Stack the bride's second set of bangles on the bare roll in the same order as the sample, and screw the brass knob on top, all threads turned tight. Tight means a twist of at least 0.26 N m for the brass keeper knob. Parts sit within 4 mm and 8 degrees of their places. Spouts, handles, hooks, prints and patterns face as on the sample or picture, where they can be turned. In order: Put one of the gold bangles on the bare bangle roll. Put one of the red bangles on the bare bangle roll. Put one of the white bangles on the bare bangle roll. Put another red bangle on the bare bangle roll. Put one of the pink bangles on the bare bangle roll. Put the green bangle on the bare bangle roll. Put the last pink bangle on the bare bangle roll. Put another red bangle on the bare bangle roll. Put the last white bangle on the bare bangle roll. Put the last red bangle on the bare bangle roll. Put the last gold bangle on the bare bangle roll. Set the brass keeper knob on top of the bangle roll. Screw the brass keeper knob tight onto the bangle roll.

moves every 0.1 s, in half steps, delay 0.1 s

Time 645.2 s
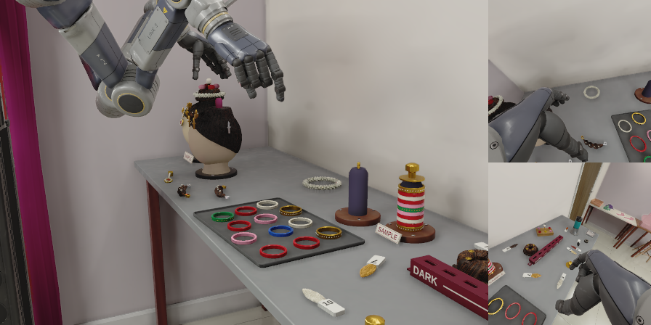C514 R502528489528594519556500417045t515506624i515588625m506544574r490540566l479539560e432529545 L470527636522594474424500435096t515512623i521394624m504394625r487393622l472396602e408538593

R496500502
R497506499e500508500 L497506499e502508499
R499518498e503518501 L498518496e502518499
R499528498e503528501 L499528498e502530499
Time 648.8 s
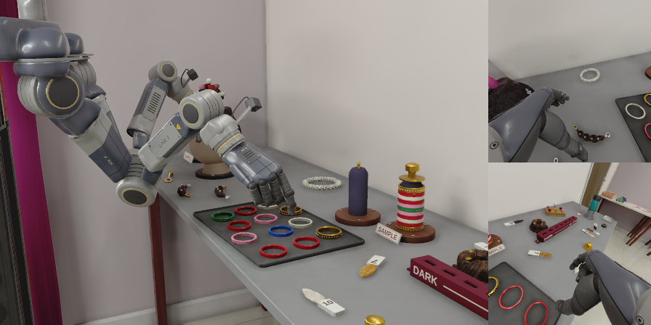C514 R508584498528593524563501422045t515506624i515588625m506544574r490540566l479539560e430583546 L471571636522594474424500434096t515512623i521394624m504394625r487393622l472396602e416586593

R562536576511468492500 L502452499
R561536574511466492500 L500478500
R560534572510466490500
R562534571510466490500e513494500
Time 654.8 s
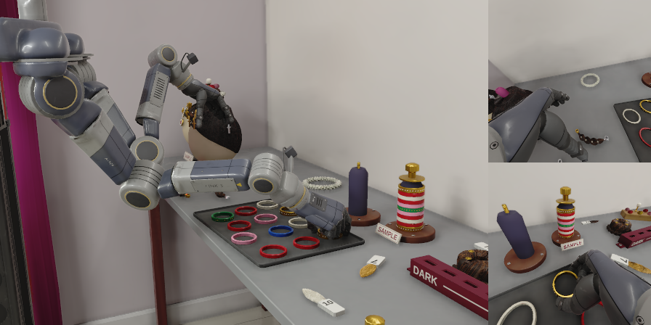C514 R541613537519582554594500467038t516510625i515582626m506544569r490541561l479540555e433584542 L471562636522594474424500435096t515512623i521394624m504394625r487393622l472396602e426578594

R499470503
R508440511500498500500e521474518
R513418520t501504500i501496500m500500499
R520408528500498500500
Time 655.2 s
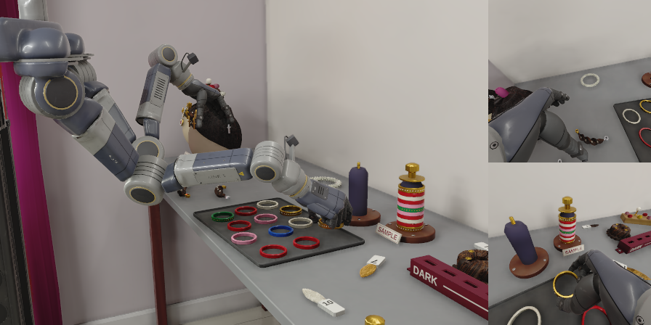C514 R542604538518582554595500468037t515510625i515581626m506544569r490541561l479540555e435581544 L471562636522594474424500435096t515512623i521394624m504394625r487393622l472396602e426578594

R526410536500496500500
R531412540500494500500
R534414541
R540426549500496500500
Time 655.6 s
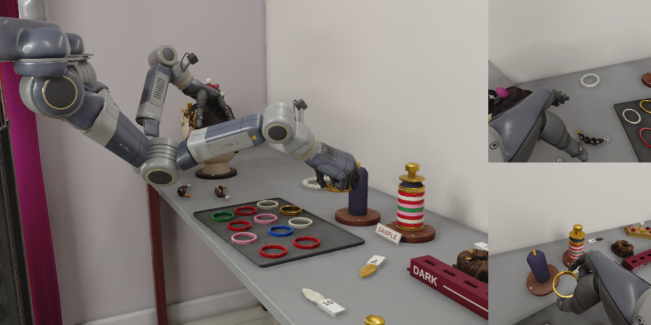C514 R548585546516583554596500471037t515510625i515581626m506544568r490541561l479540555e443572548 L471562636522594474424500435096t515512623i521394624m504394625r487393622l472396602e426578594

R546444559499496498500
R553466567501496497500
R554486569502496499500
R540496553
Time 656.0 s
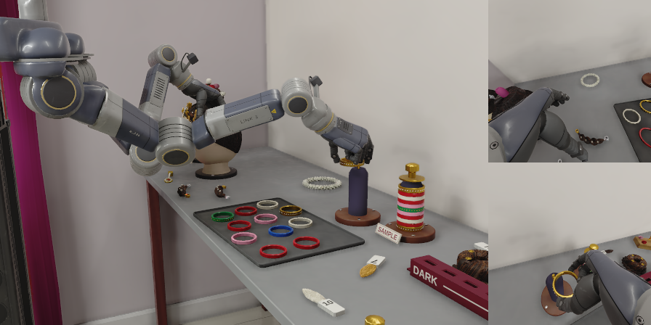C514 R559575560515582555597500474037t515510625i515581626m506544568r490541561l479540555e451560549 L471562636522594474424500435096t515512623i521394624m504394625r487393622l472396602e426578594

R524498532
R510500515
hold
hold
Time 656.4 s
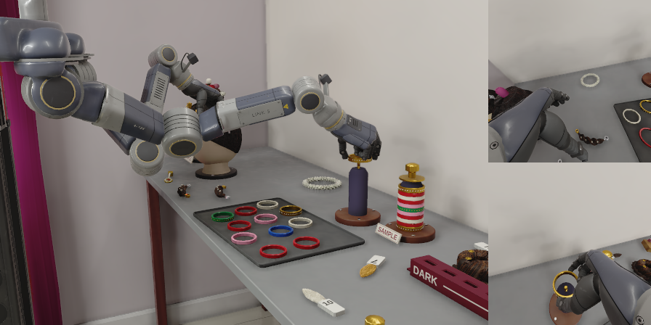C514 R564575566514582555597500474037t515510625i515581626m506544568r490541561l479540555e455555548 L471562636522594474424500435096t515512623i521394624m504394625r487393622l472396602e426578594

hold
R496508500
R496518500e496504502
R496534500e496510500
R497546499t502505500i500496499e495514496
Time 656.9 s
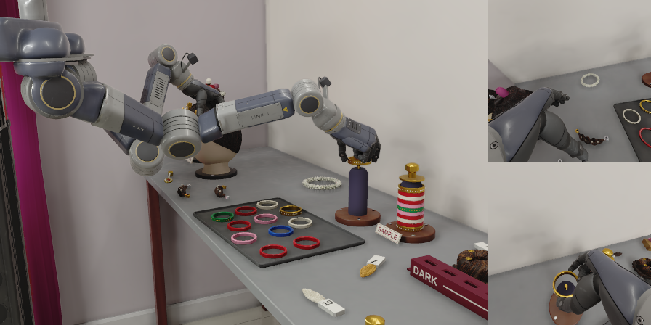C514 R564577566515582555597500474037t515510625i515581626m506544568r490541561l479540555e455556548 L471562636522594474424500435096t515512623i521394624m504394625r487393622l472396602e426578594

R497552499
R497550499
R497552499
R497556499
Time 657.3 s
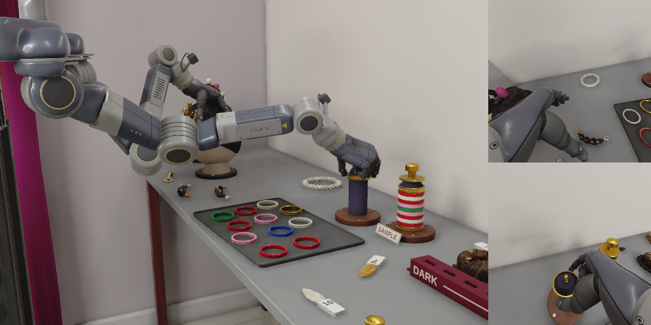C514 R564588566514582555597500474037t517511625i515581625m506544568r490541561l479540555e453560547 L471562636522594474424500435096t515512623i521394624m504394625r487393622l472396602e426578594

R499558498
R497560499
R497554499t499504500i500496500
R497548499
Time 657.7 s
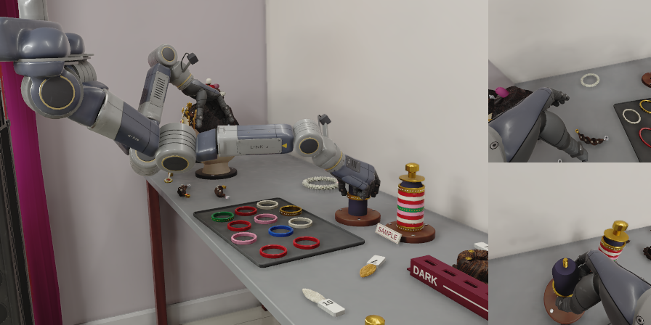C514 R564601566514582555597500474037t517510625i515581625m506544568r490541561l479540555e452564545 L471562636522594474424500435096t515512623i521394624m504394625r487393622l472396602e426578594

R497534499
R497520499t500504500i500497500
R496508497t500501500i500499500
R497502495t500499500i500501500
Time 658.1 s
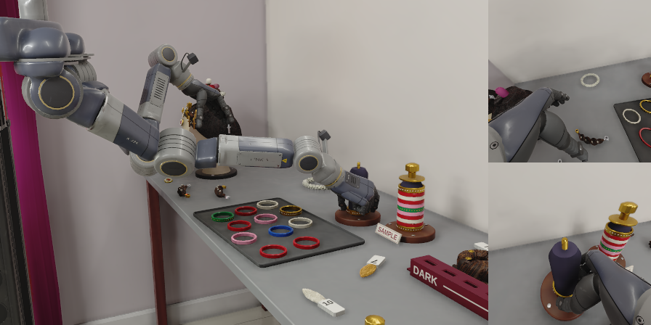C514 R564609566514582555597500474037t516510625i515581625m506544568r490541561l479540555e452565543 L471562636522594474424500435096t515512623i521394624m504394625r487393622l472396602e426578594

R497498495t500498500i500502500
Rt500497500i500504500
Rt500496500i500504500
Rt500498500i500504500m500500501r500500501l500500501
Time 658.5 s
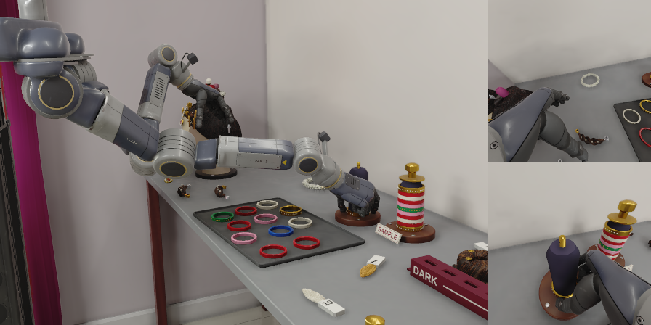C514 R563610565515582555597500474040t516508625i515583625m506544568r490541561l479540555e452566543 L471562636522594474424500435096t515512623i521394624m504394625r487393622l472396602e426578594

R496496497
R494492489
R488486474m500500502r500500502l500500501
R472482454500502500500m500500504l500499502
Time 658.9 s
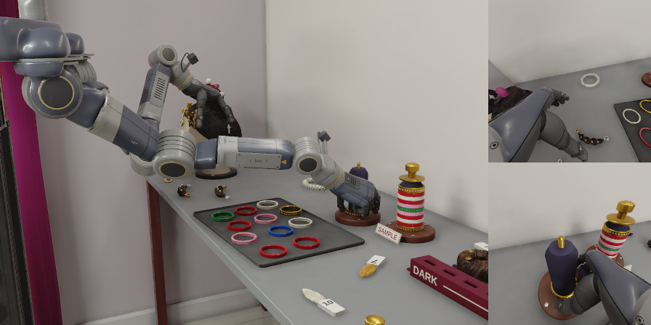C514 R563609565515582555597500474044t516506625i515587625m506544569r490541562l478540556e452566543 L471562636522594474424500435096t515512623i521394624m504394625r487393622l472396602e426578594

R457480437t499500500m500500504r500500502l501499503
R444486430500502500500m500500503r500500502e463536507
R433494432500504500500m500500502l500500501
R429500432498504501500r500500502l500500501
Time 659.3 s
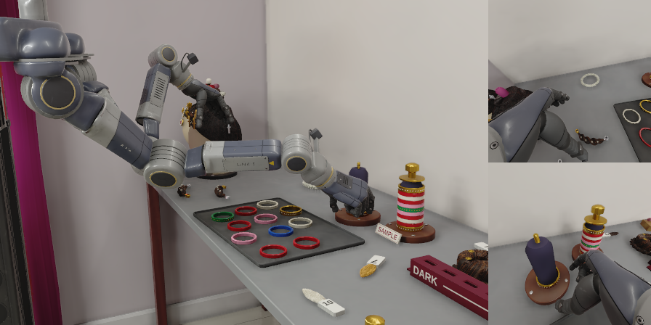C514 R555606552516582555596500473044t515506625i515587625m506544573r491541564l479539559e445573544 L471562636522594474424500435096t515512623i521394624m504394625r487393622l472396602e426578594

R427500433498504501500
R427500433501504502500
R430500434501504502500
R431502433
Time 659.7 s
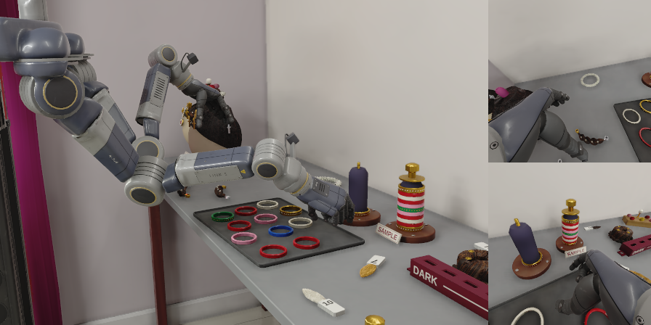C514 R540606538518583553595500469044t515506625i515587625m506543574r491541566l479539560e434583542 L471562636522594474424500435096t515512623i521394624m504394625r487393622l472396602e426578594

R435504440500502500500e466526484
R451506456
R469504473
R485502485
